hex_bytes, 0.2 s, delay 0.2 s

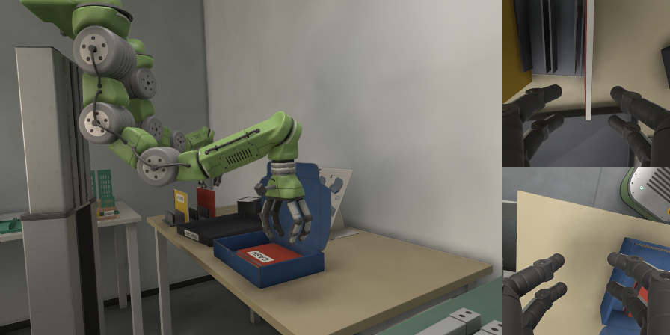R 76 226 796, 1 100 0, -68 0 73, 46, tips 18 -31 147, 18 31 147, -18 31 147, -18 -31 147. L -221 203 1701, 3 100 0, 85 -3 53, 52, tips 18 34 147, 18 -34 147, -18 -34 146, -18 34 146. Base. Camera 388, 0 7 100, 100 4 0

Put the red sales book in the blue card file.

7FD8057FE800800800A268008008008008008008008008008008008008C980E7FC815814801957800800800800800800800800800800800800800800800
